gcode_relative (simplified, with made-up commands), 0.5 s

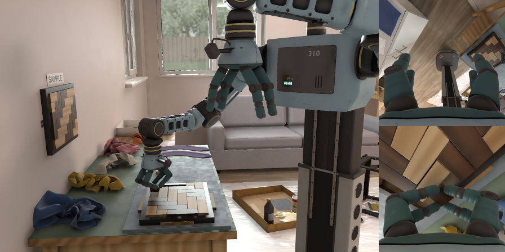R 457 -355 53, -2 0 -100, 100 2 -2, 6, tips 19 -11 109, 19 11 109, -19 11 109, -19 -12 109. L 561 109 396, 0 0 -100, 0 -100 0, 112, tips 19 66 131, 19 -66 131, -19 -66 131, -19 66 131. Camera 1074 537 491, -65 -74 -20, -75 66 -2

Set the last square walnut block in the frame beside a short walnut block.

T1 G91 G1 X6.2 Y4.1 Z-3.3 A0.1 B-0.5 C1.8 S0.0
T2 G91 G1 X-0.3 Y0.4 Z0.2
